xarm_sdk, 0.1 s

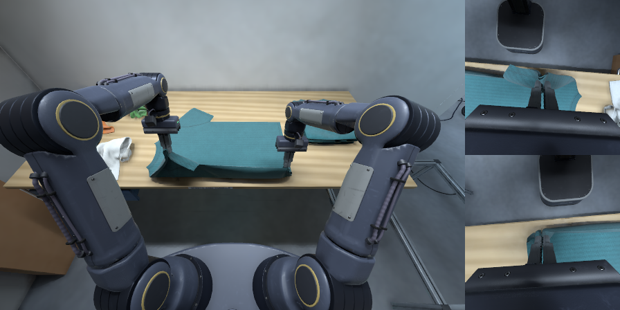R 473 -226 908, -32 0 -95, 0 100 1, 3. L 466 239 1010, -32 0 -95, 0 100 0, 4. Base. Head 0 52. Camera 49 0 1506, 62 0 -79, 0 -100 0
right.set_servo_cartesian([472.8, -225.9, 907.8, 179.7, -18.7, -179.8])
right.set_gripper_position(21)
left.set_servo_cartesian([466.0, 239.1, 1009.7, -179.8, -18.9, -180.0])
left.set_gripper_position(33)
base.move(0.0, 0.0, 0.0)
head.move(0.1, 51.7)

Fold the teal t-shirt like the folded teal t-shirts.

right.set_servo_cartesian([477.8, -226.0, 909.2, 179.7, -20.2, -179.8])
right.set_gripper_position(0)
left.set_servo_cartesian([475.7, 239.9, 1012.4, -179.8, -20.0, -180.0])
left.set_gripper_position(47)
head.move(0.0, 51.7)
